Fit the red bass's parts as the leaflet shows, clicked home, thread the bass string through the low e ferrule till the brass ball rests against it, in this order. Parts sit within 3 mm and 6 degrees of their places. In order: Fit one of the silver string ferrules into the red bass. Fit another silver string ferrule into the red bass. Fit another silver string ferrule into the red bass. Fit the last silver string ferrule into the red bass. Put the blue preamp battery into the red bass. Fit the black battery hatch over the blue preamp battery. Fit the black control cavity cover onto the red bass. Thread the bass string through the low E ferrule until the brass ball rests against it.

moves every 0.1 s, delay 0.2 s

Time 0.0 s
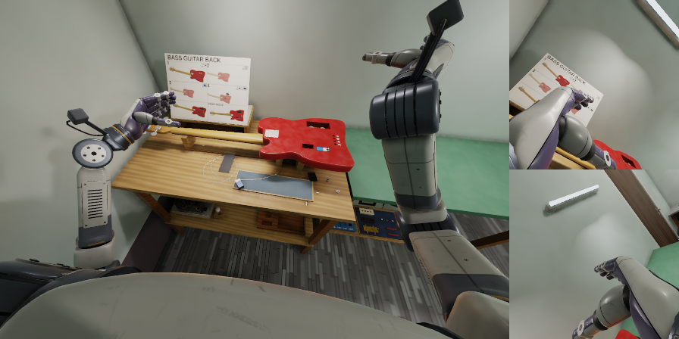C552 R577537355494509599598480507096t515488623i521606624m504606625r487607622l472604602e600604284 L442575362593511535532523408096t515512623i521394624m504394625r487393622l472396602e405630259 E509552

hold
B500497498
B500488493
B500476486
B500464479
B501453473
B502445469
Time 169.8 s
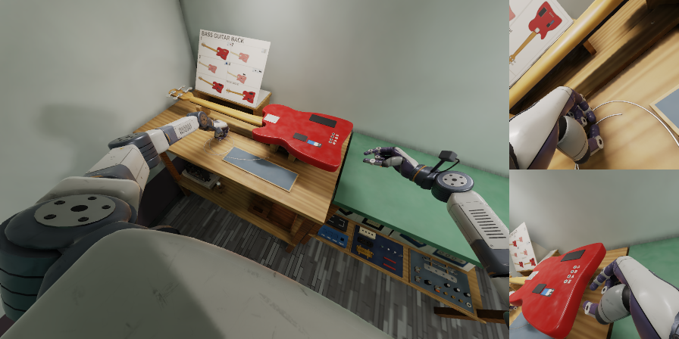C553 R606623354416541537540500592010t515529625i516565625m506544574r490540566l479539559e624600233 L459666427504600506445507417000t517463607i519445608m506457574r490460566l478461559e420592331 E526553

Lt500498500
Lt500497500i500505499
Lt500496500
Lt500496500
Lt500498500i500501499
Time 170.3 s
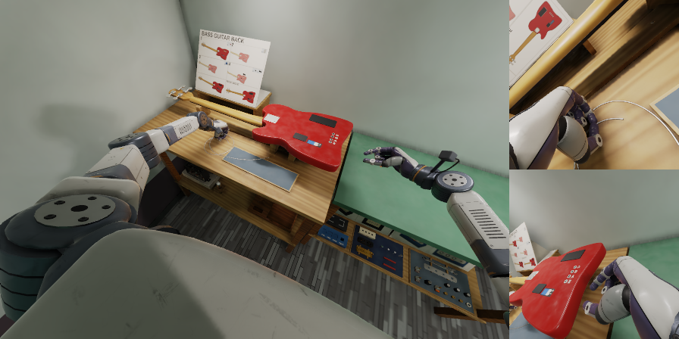C553 R606623354416541537540500592010t515529625i516565625m506544574r490540566l479539559e624600233 L459666427504600506445507417000t517461607i519450608m506457574r490460566l478461559e420592331 E526553

Lt501497498i501504497m500500499r500500499
Lt501496497m500500497r500500497l501500497
Li501505497
Lm500500497r500500497
Lm500500497r500500497l500500498
Lm500500497l500500498
L500499500m500500497r500499497l500499498
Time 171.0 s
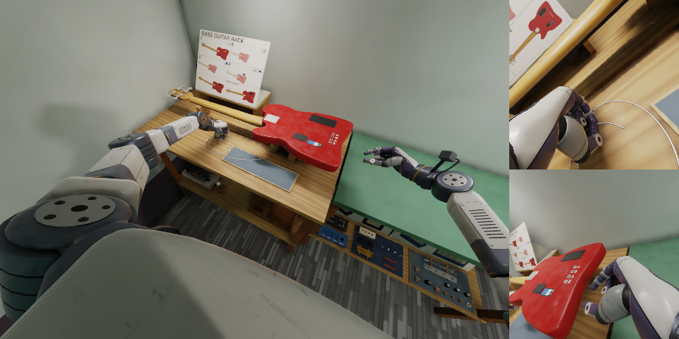C553 R606623354416541537540500592010t515529625i516565625m506544574r490540566l479539559e624600233 L459666427504600506445507417000t517461606i519450608m506457571r490460563l479461557e420592331 E526553

L500496500
L500493500m500499498l500499499
L500490500
L500489500
L500488500
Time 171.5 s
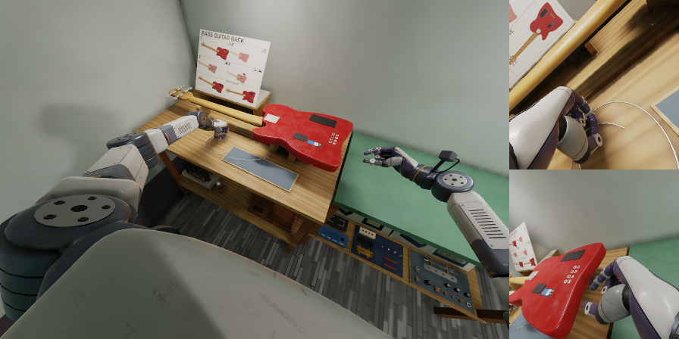C553 R606623354416541537540500592010t515529625i516565625m506544574r490540566l479539559e624600233 L459664426504600506445507417000t517461607i519450608m506456567r490459559l478460554e418591331 E526553

L500489500
L500490500
L500494500
hold
L500499500
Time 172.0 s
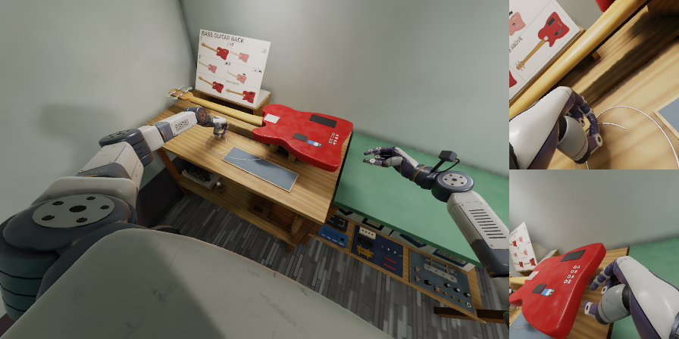C553 R606623354416541537540500592010t515529625i516565625m506544574r490540566l479539559e624600233 L459659426504600506445507417000t517461607i519450608m506455566r490459559l478459554e416589331 E526553

hold
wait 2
L506497491
L512493481500501500500
L516491472501503500500
L518491468502504500500e476488489
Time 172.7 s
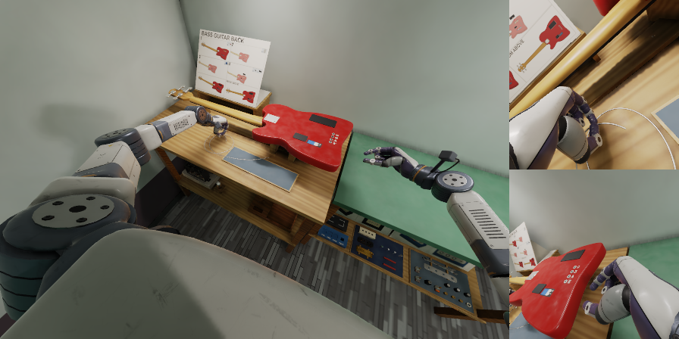C553 R606623354416541537540500592010t515529625i516565625m506544574r490540566l479539559e624600233 L461658423504600506445507417000t517461607i519450608m506455566r490459559l478459554e412588329 E526553

L520492466503505500500
L522492465503505500500
L522493465502506500500
L522492466502506500500
L521492467503506500500
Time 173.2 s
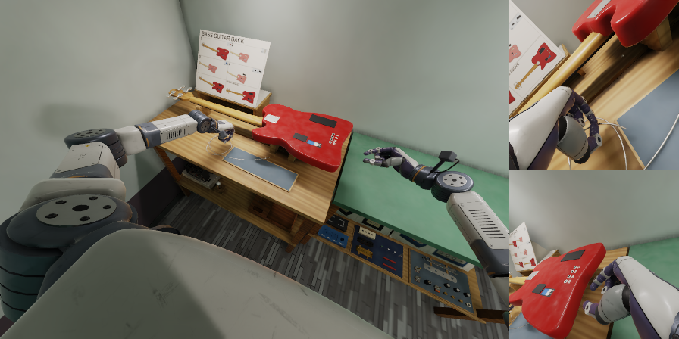C553 R606623354416541537540500592010t515529625i516565625m506544574r490540566l479539559e624601233 L471653406504599511438511422000t517461607i519450608m506455566r490459559l478459554e402583324 E526553

L523492466503506500500
L522492467503506500500
L524492467503506500500
L523492468503506500500
L524492468503507499500
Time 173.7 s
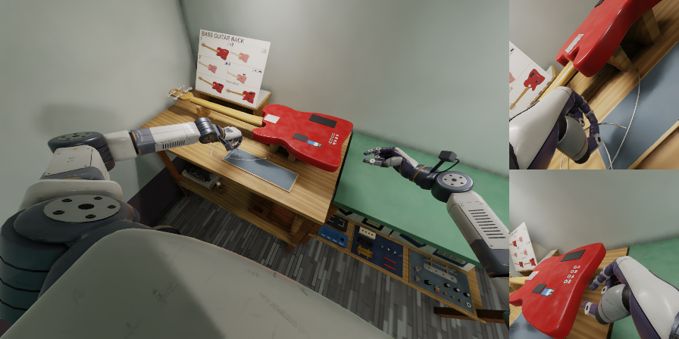C553 R606623354416541537540500592010t515529625i516565625m506544574r490540566l479539559e624601233 L482649390505599516431515430000t517461607i519450608m506455566r490459559l478459554e398583320 E526553

L525491469503507499500
L526491469503507499500
L527490470504507499500
L527490472504507500500e505505503
L529490473504507500500e508506505
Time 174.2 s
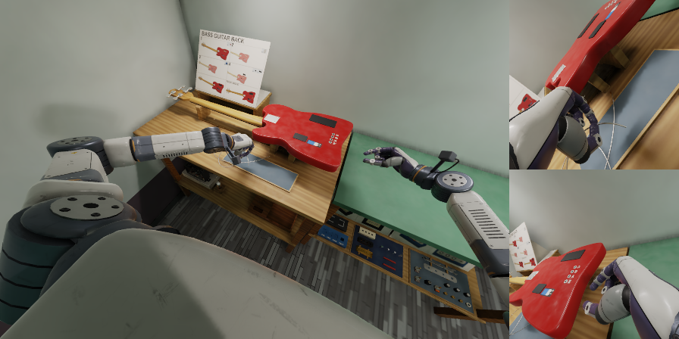C553 R606623354416541537540500592010t515529625i516565625m506544574r490540566l479539559e624601233 L495645375508597521423520439000t517461607i519450608m506455566r490459559l478459554e397585319 E526553

L530489474503507499500
L531489476503507499500
L532488478503507499500
L534487482504508499500
L535487485504508499500
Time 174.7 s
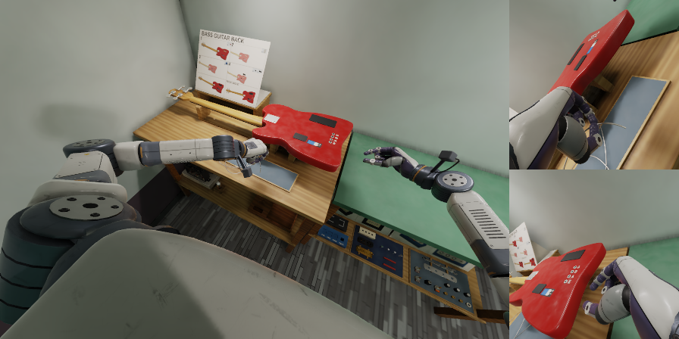C553 R606623354416541537540500592010t515529625i516565625m506544574r490540566l479539559e624600233 L510639363512596526417524450000t517461607i519450608m506455566r490459559l478459554e403589322 E526553

L536486489504507498500
L536485492504507498500
L537485497504507498500
L537485501503507499500
L536485506503507498500e530499516
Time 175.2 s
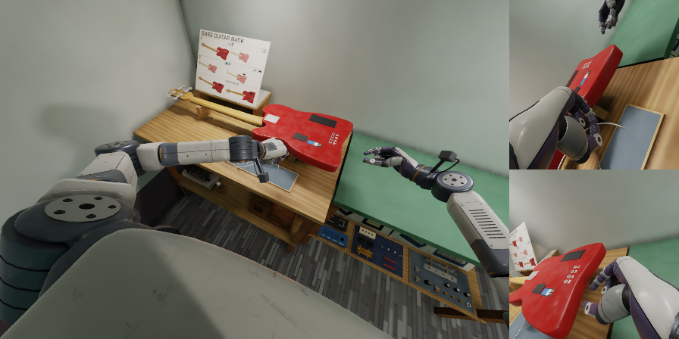C553 R606623354416541537540500592010t515529625i516565625m506544574r490540566l479539559e624600233 L528632358518593531412529463000t517461607i519450608m506455566r490459559l478459554e415595327 E526553

L535485509504507498500e529496515
L534485511504507498500
L534484513503506498500
L533485516503506498500
L533485518503506498500
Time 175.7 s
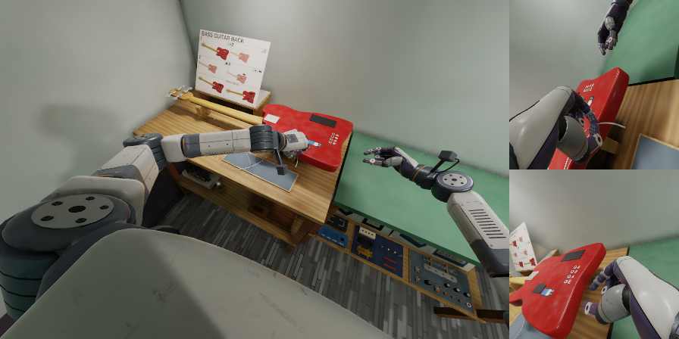C553 R606623354416541537540500592010t515529625i516565625m506544574r490540566l479539559e624601233 L546625362524591534409533475000t517461607i519450608m506455566r490459559l478459554e430594334 E526553

L532486520503506498500
L531486521503506498500
L530486522503506497500
L530486522503506497500
L529486523503506498500
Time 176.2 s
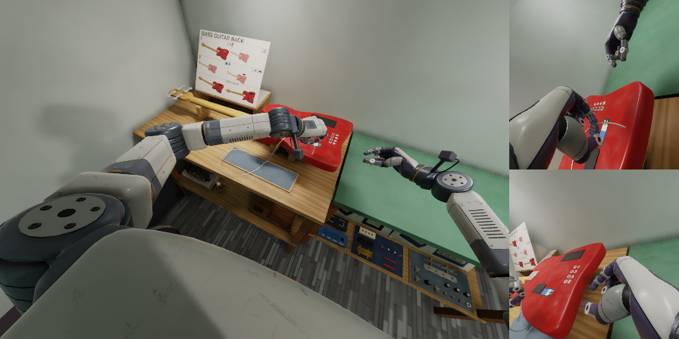C553 R606623354416541537540500592010t515529625i516565625m506544574r490540566l479539559e624600233 L562617372531588535408537487000t517461607i519450608m506455566r490459559l478459554e444588340 E526553

L530486525503505498500
L529487525503505498500
L527488525502505498500
L523490527502504498500
L519494526e529488501
